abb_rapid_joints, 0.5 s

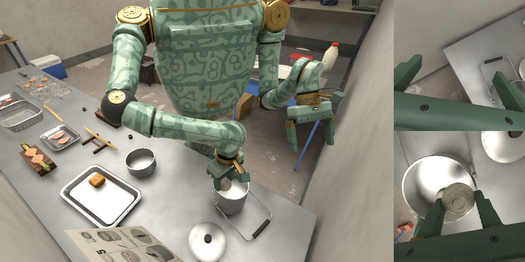R joints 71 17 -95 88 -139 95 19, 425 -44 135, -1 0 -100, 44 -90 0, 46. L joints 16 2 -7 130 52 -140 60, 450 214 269, 57 1 -82, 0 -100 -1, 110. Torso joints 446. Base. Camera 786 -204 699, -74 16 -66, 23 97 -2
T_ROB_R: MoveAbsJ [71.2,16.9,-94.6,87.7,-138.5,94.7,19.3], vmax, fine, tool0;
T_ROB_R: g_MoveTo 45.9;
T_ROB_L: MoveAbsJ [16.0,1.6,-7.3,130.2,51.7,-139.6,60.3], vmax, fine, tool0;
T_ROB_L: g_MoveTo 110.0;
Set_torso [445.6];
Set_base [0.0,0.0,0.0];

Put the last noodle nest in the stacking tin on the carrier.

T_ROB_R: MoveAbsJ [71.6,8.3,-94.3,77.6,-137.3,94.1,16.8], vmax, fine, tool0;
T_ROB_R: g_MoveTo 40.0;
T_ROB_L: MoveAbsJ [16.0,1.6,-7.2,130.2,51.8,-139.6,60.2], vmax, fine, tool0;
